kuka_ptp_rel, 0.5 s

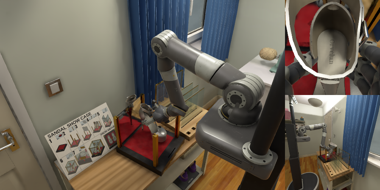R joints 3 71 -12 123 4 -80 121, 592 -74 884, 78 8 -62, 10 -99 -1, 51, tips 0 -39 176, 30 36 177, 0 35 178, -30 34 178. Torso joints 963. Base. Camera -90 733 1814, 54 -61 -57, -77 -64 -4

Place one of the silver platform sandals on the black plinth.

PTP_REL {A1 0.28, A2 1.07, A3 0.30, A4 -0.93, A5 0.20, A6 -0.10, A7 -0.22}
GRIP(35.7)
